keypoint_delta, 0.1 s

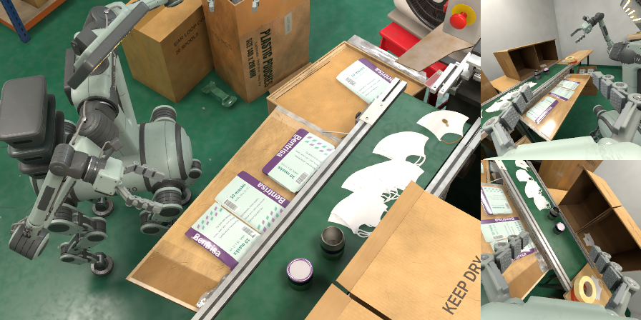R -307 1285 807, 86 50 -11, 10 -38 -92, 116. L -145 1317 1463, -6 7 -100, -100 -5 6, 116. Camera 2360, -8 82 57, 100 9 0

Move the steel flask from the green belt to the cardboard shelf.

R509501500498502500497506499 L500505494503500499503500501
